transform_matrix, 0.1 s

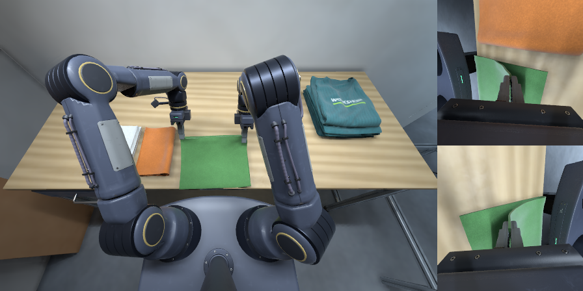R 417 -109 886, -50 0 -87, -87 0 50, 3. L 430 159 893, -51 0 -86, 86 0 -51, 3. Base. Head 0 60. Camera 40 1 1496, 49 0 -87, 0 -100 0
right matrix: 0.005 -0.866 -0.500 0.417 -1.000 -0.004 -0.003 -0.109 0.000 0.500 -0.866 0.886; gripper: 0.003
left matrix: 0.000 0.863 -0.505 0.430 1.000 -0.001 0.000 0.159 0.000 -0.505 -0.863 0.893; gripper: 0.003
base: 0.000 0.000 0.000
head: 0.000 1.051

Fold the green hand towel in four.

right matrix: 0.005 -0.843 -0.539 0.432 -1.000 -0.004 -0.003 -0.109 0.000 0.539 -0.843 0.871; gripper: 0.000
left matrix: 0.000 0.844 -0.536 0.446 1.000 -0.001 -0.001 0.159 -0.001 -0.536 -0.844 0.875; gripper: 0.000
